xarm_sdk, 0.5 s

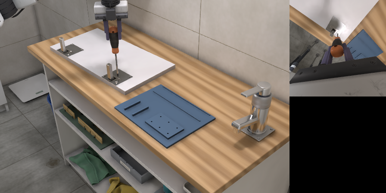R 777 225 211, 0 0 -100, 95 -32 0, 31. Camera 481 -944 778, 27 78 -57, 94 -35 -4
arm.set_servo_cartesian([776.9, 225.4, 211.4, 180.0, 0.2, 71.4])
arm.set_gripper_position(241)

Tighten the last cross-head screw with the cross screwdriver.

arm.set_servo_cartesian([768.9, 214.2, 217.8, 180.0, 0.0, 132.0])
arm.set_gripper_position(168)
